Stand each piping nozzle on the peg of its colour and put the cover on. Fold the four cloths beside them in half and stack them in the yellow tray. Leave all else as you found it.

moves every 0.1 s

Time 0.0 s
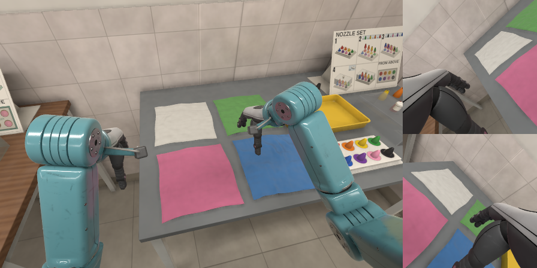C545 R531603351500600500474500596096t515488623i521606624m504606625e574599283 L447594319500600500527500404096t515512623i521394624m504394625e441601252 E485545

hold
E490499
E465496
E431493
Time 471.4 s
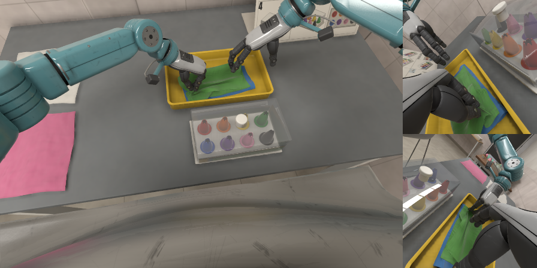C566 R532604352502600500401502487096t515488623i522605624m504606625e597552302 L489622347502600501402502479000t515463626i521450626m504453626e418560292 E491566

L502503497
L502502498
L501502498
hold
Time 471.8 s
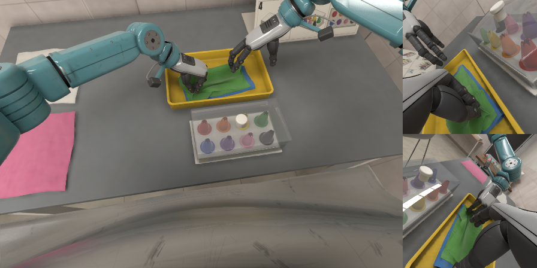C566 R532604352502600500401502487096t515488623i522605624m504606625e597552302 L490623346502600501402502479000t515463626i521450626m504453626e418561292 E491566

hold
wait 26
L499501500
L498501499
L496502498
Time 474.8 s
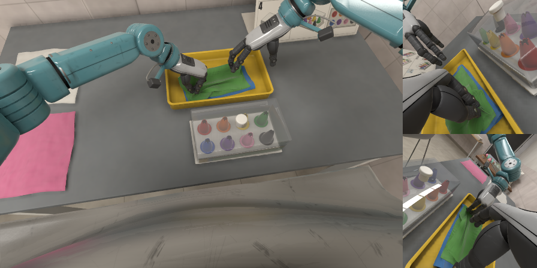C566 R532604352502600500401502487096t515488623i522605624m504606625e597552302 L490624345502600501402502479000t515463626i521450626m504453626e417561292 E491566

L495502498
L495502499
L497501499
L498501499
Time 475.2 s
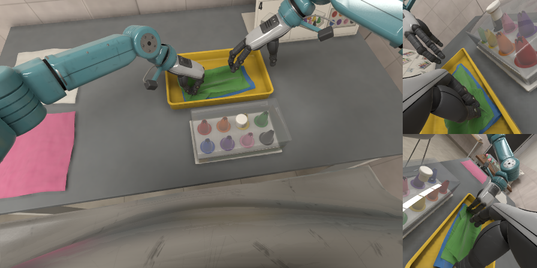C566 R532604352502600500401502487096t515488623i522605624m504606625e597552302 L488624345502600501402502479000t515463626i521450626m504452626e416561291 E491566

L498501499
hold
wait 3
Lt501491497i500503499m500499499
Lt500503499i500491501m500488500
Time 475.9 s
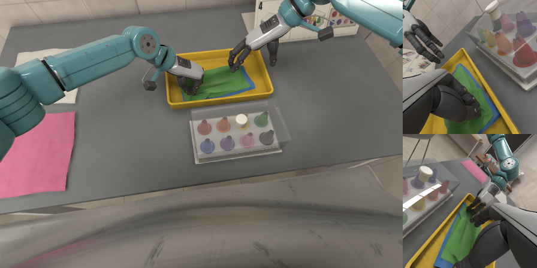C566 R532604352502600500401502487096t515488623i522605624m504606625e597552302 L487625344502600501402502479000t515463626i521450626m504452626e415561291 E491566

Lt500513499i500486500m500481501
Lt500515499i500479501m500478501
Li500482499m500486499
Lt500506500i500490499
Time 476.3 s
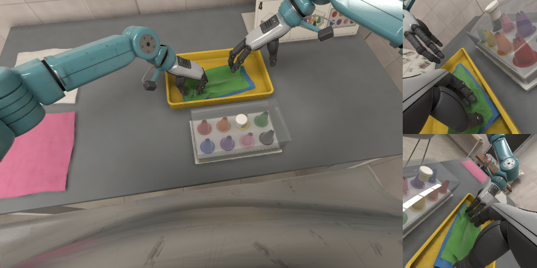C566 R532604352502600500401502487096t515488623i522605624m504606625e597552302 L487625344502600501402502479029t515476624i521432627m504431626e415561291 E491566

hold
hold
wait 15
R498503500500500502500t500508501i500493501m500496500 L500500500500500499500
R496506501500501504500t500513501i500487501m500490500 L500500500500500497500
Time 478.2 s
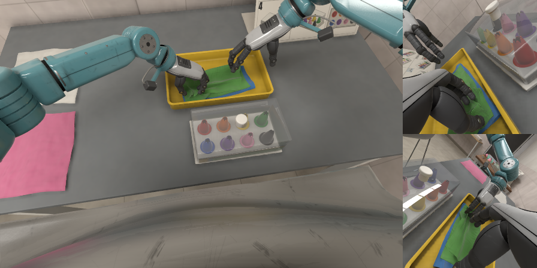C566 R532605352501600500401501487096t515490623i522604625m504605625e597552302 L488625344502600501402503479034t515478625i521429626m504429625e415561291 E491566

R493509501499501506500t500515501i500486501m500488500 L500499500501500496500
R491510501499500507500t500512500i500489500m500488500e497506500 L500499499501500495500
R491512500499500507500t500512500i500489500m500488500 L500499499501500495500
R491512501499500508500t500513500i500489500m500488500 L500499500501500494500
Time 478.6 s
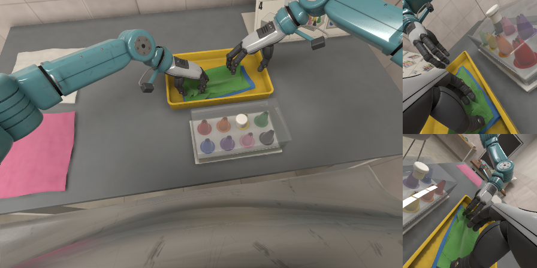C566 R528609353491600498401491488067t515506624i521587626m505590625e596555302 L488624344509600502403509479034t515478625i521429626m504429625e413563289 E491566

R491512501500501508500t500513500i500489500m500488500 L500499500501500494500
R492512500500501508500t500511500i500488500m500488500 L500499499501500495500
R493511500499500508500t500509500i500488500m500488500 L501498499501500495500
R493512500499500508500t500508500i500494500m500489500 L501499499501500494500
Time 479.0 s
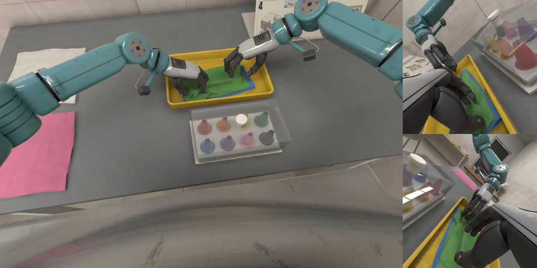C566 R524614353479598497403479489038t515520624i521572626m505575625e594560301 L488623344517598504404518479034t515478625i521429626m504429625e411566287 E491566

R494513500499500508500t500502500i500495500m499495500 L500500500501500494500
R495514499499500507500t500503500m499496500 L499500500501500495500
R496513499500500506500i500496499m500499499 L499500500501500495500
R496513499500500505500t501509498i499494498m500497499 L500500500501500495500
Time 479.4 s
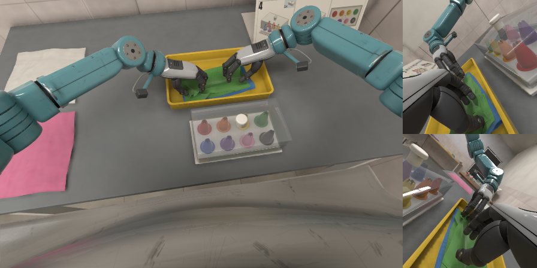C566 R522619353470595496405470489029t515524625i521568626m504569625e591566300 L488623344524597505405525480034t515478625i521429626m504429625e410569285 E491566

R498512500500500503500t500501500i500501500m500499500 L501502500501500496500
R499511500 L501504500
R500509500i500503501 L501505499500500499500
R500507500500500500500 L501504499
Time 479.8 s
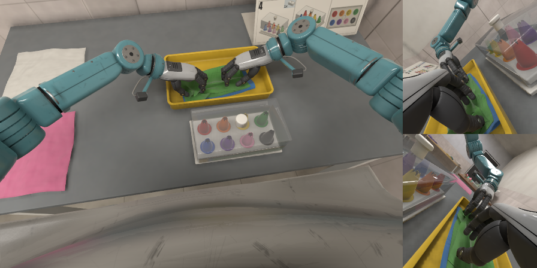C566 R521624352466594496407466489026t515526624i521568625m504568625e588569299 L489624344529596506407529480034t515478625i521429626m504429625e410571283 E491566

L500502500e501498501
R500501500 Le500497502
hold
hold
